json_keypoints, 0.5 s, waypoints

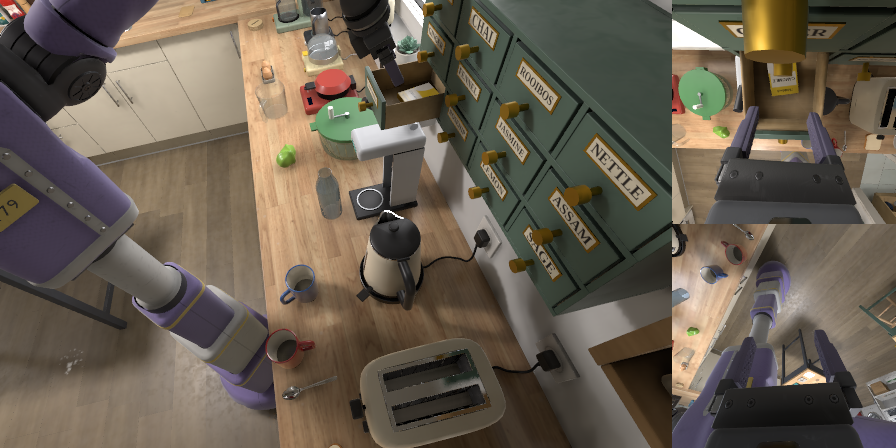R 264 -162 638, 0 0 -100, 0 -100 0, 68. L 374 510 549, 28 32 -90, 63 -77 -7, 56. Camera 609 22 886, -36 41 -84, 84 54 -10
{"right": {"points": [264.7, -161.3, 757.5, 264.4, -117.5, 637.5, 264.4, -205.5, 637.6]}, "left": {"points": [340.3, 471.2, 657.2, 398.4, 480.4, 545.9, 350.3, 538.7, 551.5]}}

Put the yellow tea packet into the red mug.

{"right": {"points": [265.0, -161.1, 757.5, 264.7, -117.3, 637.4, 264.7, -205.3, 637.5]}, "left": {"points": [347.1, 469.4, 620.4, 415.5, 497.5, 518.5, 354.8, 543.1, 518.6]}}
